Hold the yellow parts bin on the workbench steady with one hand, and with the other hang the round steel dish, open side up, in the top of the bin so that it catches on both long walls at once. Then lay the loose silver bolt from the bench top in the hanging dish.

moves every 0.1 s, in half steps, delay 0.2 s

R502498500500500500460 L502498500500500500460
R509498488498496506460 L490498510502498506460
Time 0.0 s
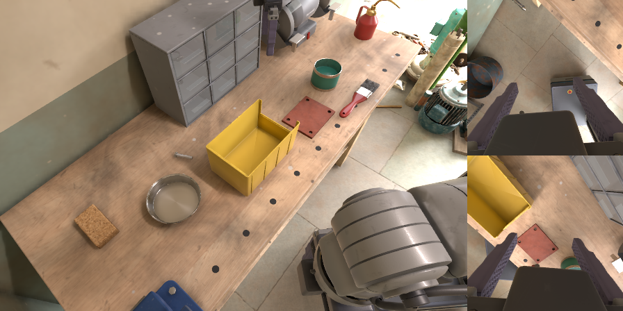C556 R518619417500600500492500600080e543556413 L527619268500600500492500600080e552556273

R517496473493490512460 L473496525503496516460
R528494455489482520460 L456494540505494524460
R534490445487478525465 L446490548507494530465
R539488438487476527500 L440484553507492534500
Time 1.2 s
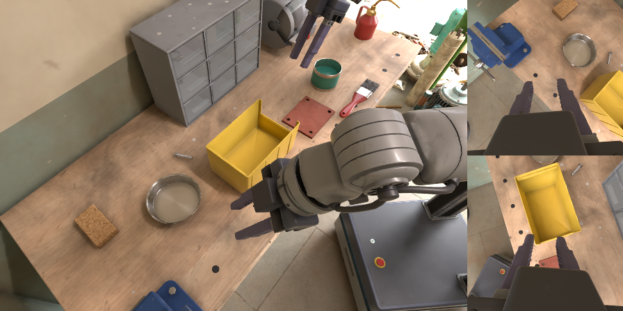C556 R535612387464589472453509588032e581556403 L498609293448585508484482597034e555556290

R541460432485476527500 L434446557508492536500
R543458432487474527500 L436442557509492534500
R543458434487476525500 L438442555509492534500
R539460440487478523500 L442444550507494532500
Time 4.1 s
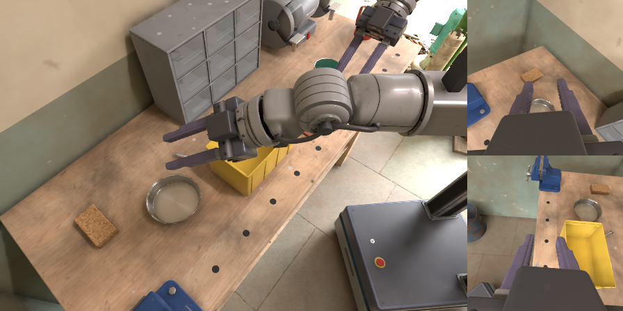C556 R552607361450564442425500566032e609566395 L471599315415551507486464592034e550566310

R500552500e498548500 L502550500e500548502
R502552500e498546502 L502550500e500546500
R502550500e498548500 L502550500e500548500
R502552500e498548500 L500550500e500548500
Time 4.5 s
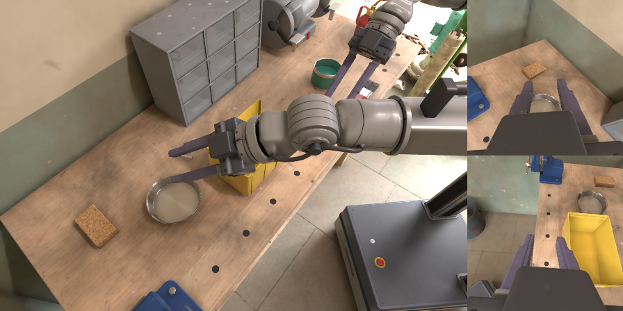C556 R552618361450566443425500566032e608576395 L471610315415553507485464592034e549576310

R500552500e498548502 L502550500e500548500
R502552500e498548500 L502550500e500548500
R502552500e498548500 L502550500e500548500
R502552500e498548500 L500552500e498548500
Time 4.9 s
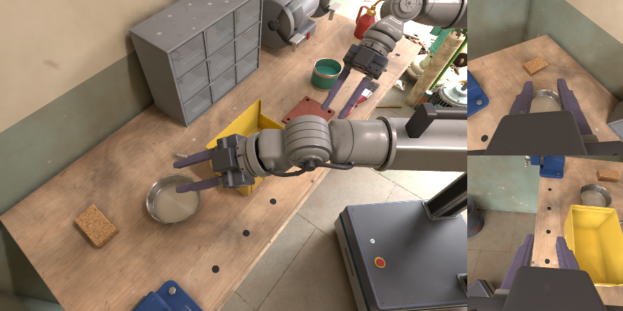C556 R552628361450565443425500566032e608586395 L471619315415552507485464592034e549586310

R500552500e496548500 L500552500e498548500
R500552500e496548500 L502552500e498548500
R500552500e498548500 L502552498e500548500
R502552500e498546500 L502550498e500546500
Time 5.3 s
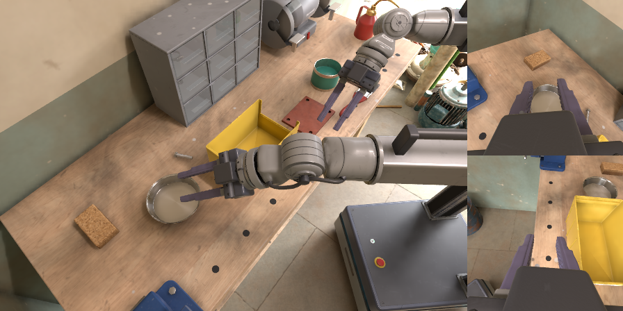C556 R552638361450565443425500566032e608596395 L471630315415553507485464592034e549596310

R502552500e498548500 L500550498e498548500
R502552500e498546500 L500550500e500546500
R500550500e498546500 L500550500e500546500
R500552498e496548500 L502552500e500548502
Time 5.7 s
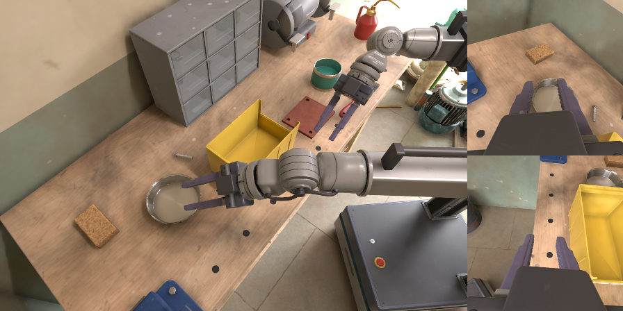C556 R552648361450566443425500566032e608606395 L471640315415553507485464592034e550606310

R500554498e496548500 L502552500e500548502
R502552500e498546500 L502552500e500546500
R502552500e498548502 L500550500e500548500
R502552500e498548500 L500550500e500548500
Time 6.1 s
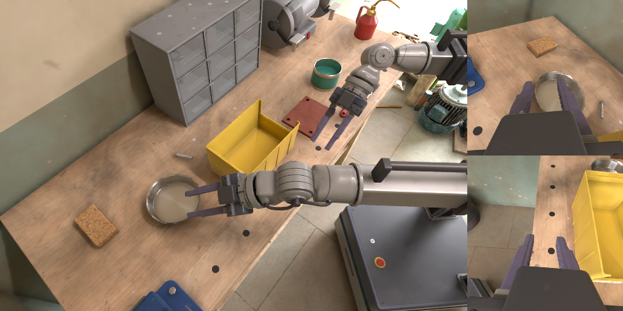C556 R552658361450566443425500566032e608616395 L471650315415553507485464592034e549616310

R500550500e498546500 L502550500e500546500
R500550500e498546502 L502550500e500546500
R500550500e498548502 L502548500e500548500
R502546500e500546502 L500544500e502546500
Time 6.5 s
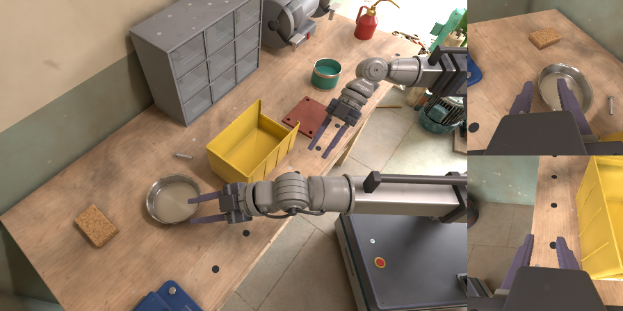C556 R552668361450565443425500566032e608626395 L471660315415553507485464592034e549626310

R502538500e502546504 L500536500e504546500
R502528500e502534502 L500528500e502534500
R500520498e498522502 L502518498e502522500
R500510498e498510500 L502508498e500510500
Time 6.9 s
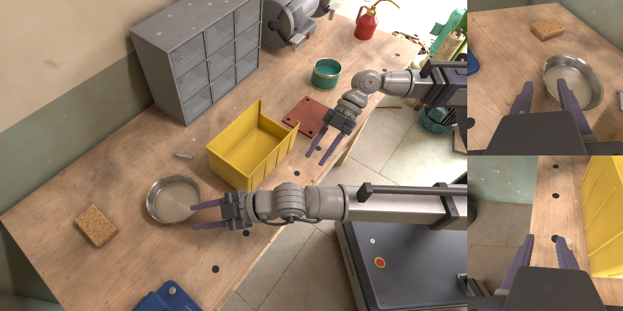C556 R552677361450564442425500566032e608636395 L471669315415551507486464592034e550636310

hold
R502498500 L500498500
hold
hold
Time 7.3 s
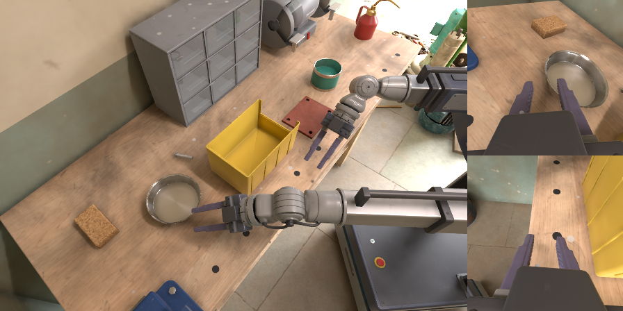C556 R552680361449564442425500566032e608639395 L471672315414551507486464592034e550639310

hold
L480510505502502494500
L460524510503506486500
L446534510503510480500
L448538506503510478500
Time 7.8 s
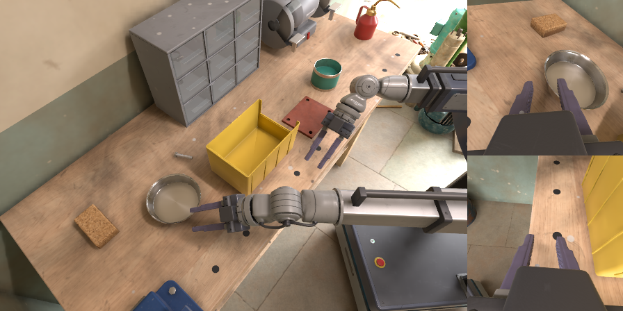C556 R552680361449564442425500566032e609639395 L469673316416553508486464592034e548639310

L456536502503508478500
L466530501503508480500
L476524501503506482500
L482518503503504486500
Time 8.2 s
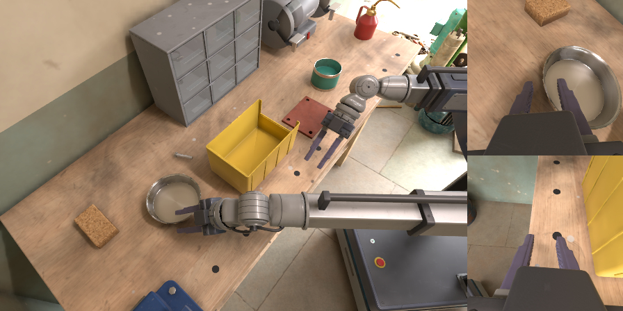C556 R552680361449564442425500566032e609639395 L459680317425565514486464592034e532639308

L490510504500502492500
hold
hold
hold
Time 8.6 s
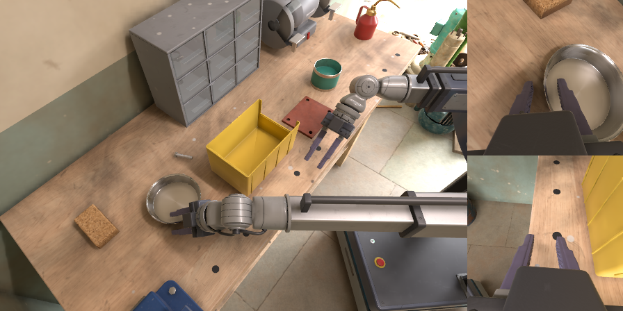C556 R552680361449564442425500566032e609639395 L455684318431571517486464592034e523639307

L500498498500500500466
hold
hold
hold
hold
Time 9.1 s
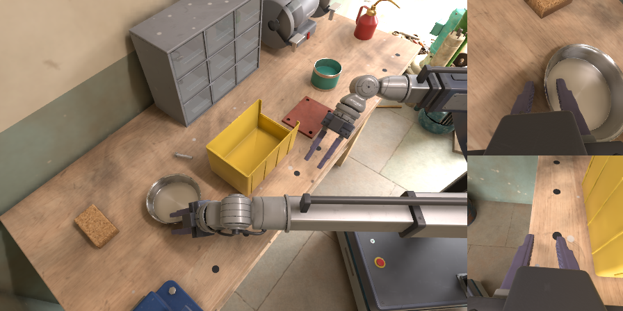C556 R552680361449564442425500566032e609639395 L455684318432571517486464592027e523639307

hold
hold
L502498500
hold
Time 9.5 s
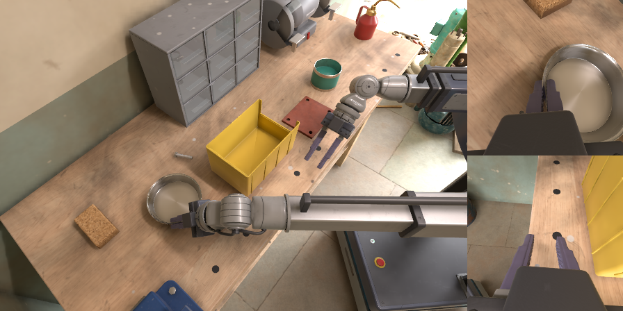C556 R552680361449564442425500566032e609639395 L455684318432571517486464592004e523639307

hold
R500494500 L502494500
R500482500e498484502 L502482500e500484500
R502466500e498468502 L502464500e500468500
R504450500e500456502 L502446500e502456498
R502438500e502452504 L502434500e508452496
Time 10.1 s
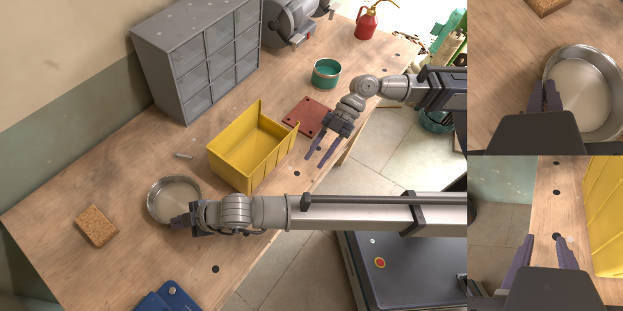C556 R552679361449564442425500566032e608638395 L455683318432571516486465593004e523638307

R502436500e502452504 L502434498e508452496
R502442500e500452502 L502438498e504452496
R502446498e498454502 L502442500e502454498
R500444498e498452502 L502440500e502452500
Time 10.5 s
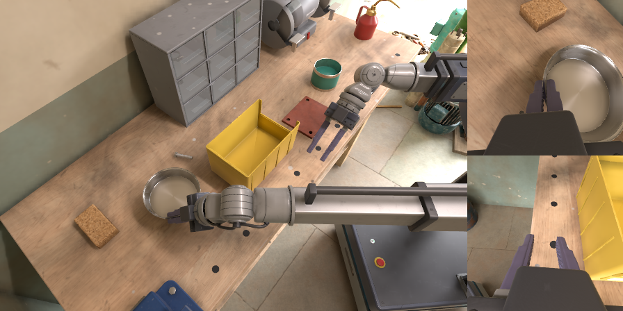C556 R552668361449563441425500566032e609629395 L455673318430570517486464592004e524629307

R502448500e498452500 L502444500e500452500
R502460500e496456498 L502456500e494456500
R502476500
hold
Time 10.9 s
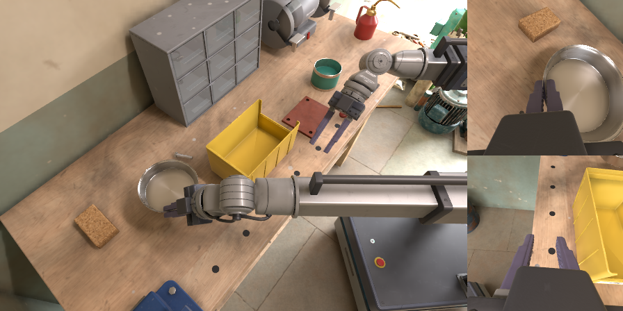C556 R552659361449563442425500566032e609619395 L455663318430570517486464592004e524619307

hold
hold
L502494500
L502494500502500500500
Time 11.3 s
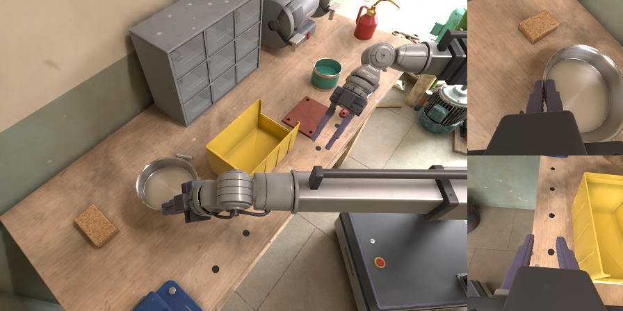C556 R552656361449564442425500566032e609616395 L455660318432571517486465592004e523616307

R498496502500498500500 L508490506506504502500
R492494510 L523482521512510507500
R485492517498498502500 L539474536518518509500
R481490523498498504500 L550468548522522511500
R477492523498498504500 L556464554524526511500
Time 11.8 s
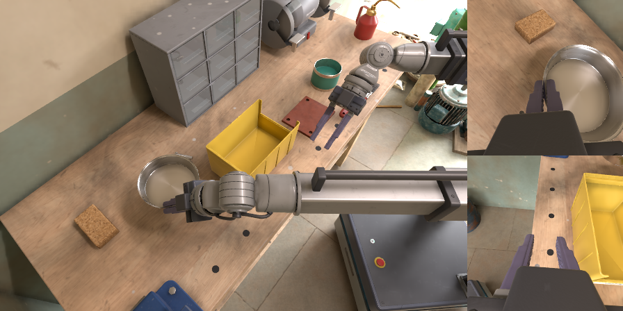C556 R551656362450564442424500565032e608616396 L457659319431569521489462592004e525616306

R473492523 L561462561523528513500
R473494523498500502500 L565462565522530511500
R473494525498500502500 L573466573520530509500
R473494523 L581476578514532505500
